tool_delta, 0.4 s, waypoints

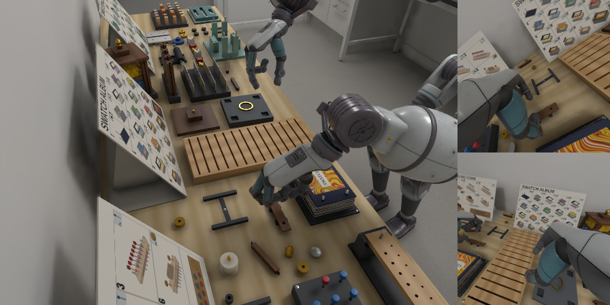R 107 478 831, 12 91 -41, -96 0 -28, 27, tips 21 25 153, 22 91 155, 9 54 93. L 116 587 477, 0 100 0, 96 0 28, 22, tips 24 -28 133, 25 -86 135, 8 -54 93. Base. Camera 650, 0 67 74, 100 1 0

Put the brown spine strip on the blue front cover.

R500500500500500500501t500500500i500499500m500500500 L499500527500500500498t500498499i500500500m500500500 B500500500
